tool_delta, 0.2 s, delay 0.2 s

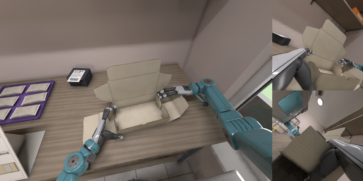R 164 494 376, -70 70 -10, -70 -71 -9, 96, tips 15 -13 123, 21 106 124, 4 106 125. L -68 494 244, 90 23 36, 30 26 -92, 96, tips -22 12 113, 21 -129 107, -1 -139 103. Base. Head -11 48. Camera 557, 0 74 67, 100 0 0

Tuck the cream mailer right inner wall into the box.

R502538485482500500500t500501500i500500500m500500500 L495501501499501496500t501499501i500500500m491504502 B500500500 E500500
